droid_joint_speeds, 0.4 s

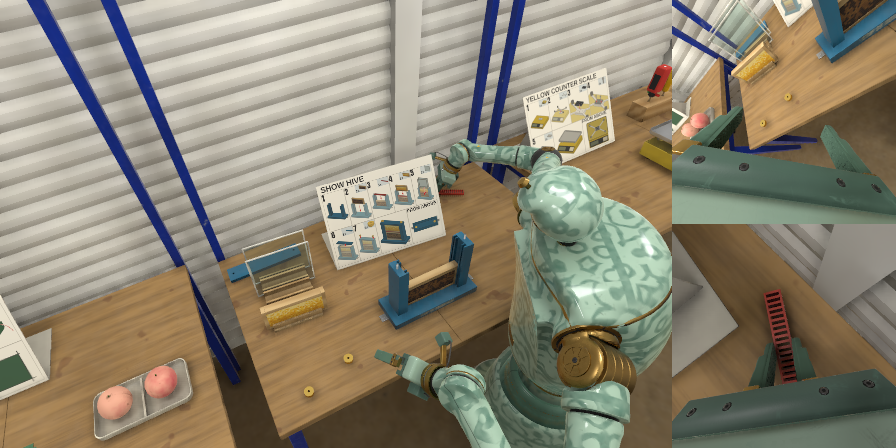R joints -45 61 52 89 -110 66 -48, 337 -667 18, 44 0 -90, 1 -100 0, 23. L joints 48 69 -29 141 -131 70 -60, 468 189 211, 56 -53 -64, -74 3 -67, 110. Torso joints 219. Base. Camera 475 659 1139, 15 -70 -70, -99 -11 -9

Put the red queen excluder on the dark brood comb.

[-0.12, -0.25, 0.42, 0.51, -0.19, 0.10, 0.36, 1.00, 0.00, 0.00, 0.00, 0.00, 0.00, 0.00, 0.00, 0.00, 0.000, 0.000, 0.000, 0.000]
